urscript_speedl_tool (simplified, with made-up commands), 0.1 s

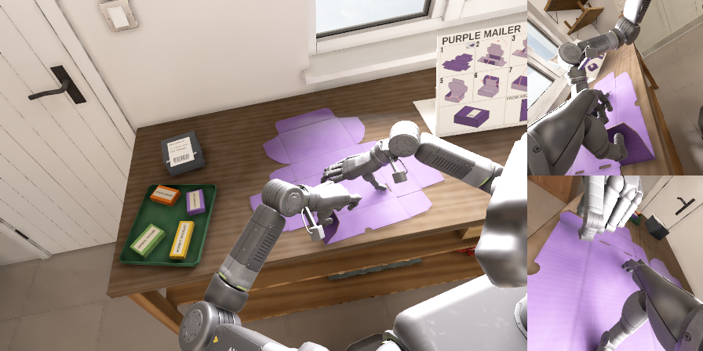R 158 774 576, -2 100 1, -99 -2 12, 96, tips 15 -37 105, 21 130 107, 4 131 107, -13 131 105, -31 125 83. L 102 720 457, 20 97 10, -88 22 -41, 29, tips 16 -16 107, 16 -77 108, 6 -44 75, -10 -40 66, -22 -39 60. Base. Camera 770, -11 75 65, 99 14 0

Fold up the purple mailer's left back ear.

right: speedl(in_tool([0.000, 0.000, 0.000, 0.00, 0.00, 0.00]), a=5)
right: rq_move(0)
right: set_thumb([0.000, 0.000, 0.000])
right: set_index([0.000, 0.000, 0.000])
right: set_middle([0.000, 0.000, 0.000])
right: set_ring([0.000, 0.000, 0.000])
right: set_little([0.000, 0.000, 0.000])
left: speedl(in_tool([-0.050, 0.078, -0.124, -0.28, -0.07, 0.03]), a=5)
left: rq_move(178)
left: set_thumb([0.000, 0.000, 0.000])
left: set_index([0.000, 0.000, 0.000])
left: set_middle([0.000, 0.000, 0.000])
left: set_ring([0.000, 0.000, 0.000])
left: set_little([0.000, 0.000, 0.000])
set_base([0.000, 0.000, 0.00])
